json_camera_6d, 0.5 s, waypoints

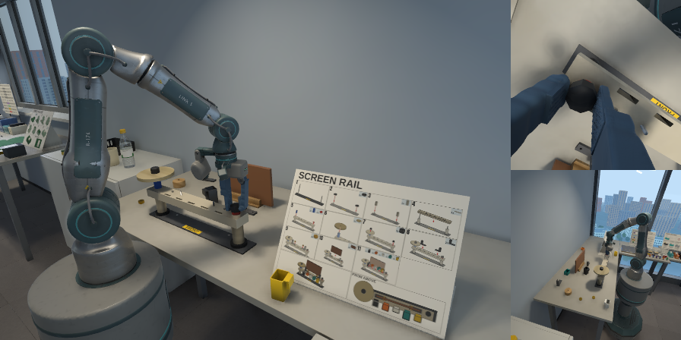R -77 112 1033, 6 94 33, -93 -7 37, 32. Base. Camera 588, -7 -94 -34
{"arm": {"position": [-0.077, 0.112, 1.033], "rotation": [-0.366, 0.325, -0.872, -0.929, -0.066, 0.365], "gripper": 0.032}, "base": [0.000, 0.000, 0.000]}

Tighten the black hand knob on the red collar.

{"arm": {"position": [-0.061, 0.107, 1.042], "rotation": [-0.998, 0.061, 0.020, -0.002, -0.340, 0.941], "gripper": 0.022}, "base": [0.000, 0.001, 0.000]}
